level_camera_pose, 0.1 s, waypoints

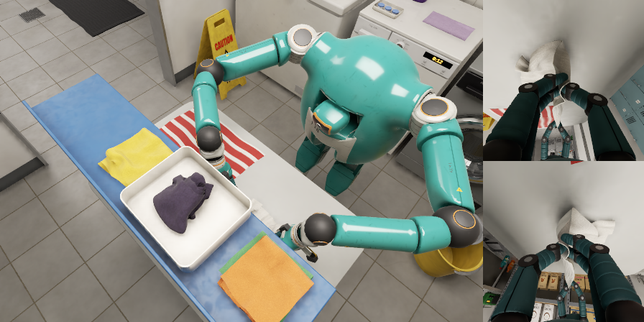R -31 883 428, 18 92 -36, 73 12 67, 0, tips 0 -2 145, 12 4 147, -12 6 147. L 115 883 286, -35 93 14, -65 -14 -75, 0, tips 0 0 144, 12 -1 146, -12 -6 148. Base. Camera 1809, 2 83 55, 100 -2 0
R492721357518592464573512567000t500500500i500500500m500500500 L529721322465593514435486425000t500500500i500500500m500500500 B500500500

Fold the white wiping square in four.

R493717358518591464573512567000t500530478i500473484m500474485 L530717323465593514434486426000t500472479i500522486m500529482
